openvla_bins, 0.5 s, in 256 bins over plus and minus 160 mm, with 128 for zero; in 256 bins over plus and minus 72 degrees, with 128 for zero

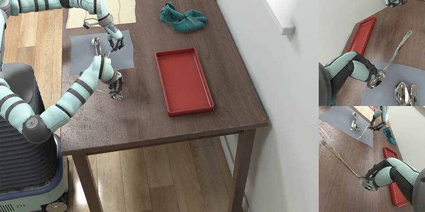R -169 -56 1595, -1 75 66, 43 -59 68, 0, tips 11 34 104, 20 43 104, 2 45 104. L -188 -247 1778, -9 64 76, -89 -39 22, 0, tips 13 -33 104, 17 -43 105, 3 -43 104. Base. Camera 1192, -5 -69 -72

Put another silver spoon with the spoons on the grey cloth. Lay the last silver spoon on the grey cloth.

117 113 142 125 142 148 0 129 128 129 128 128 128 129 128 129 103 101 156 130 107 116 0 128 128 128 128 128 128 128 128 128 128 128 128
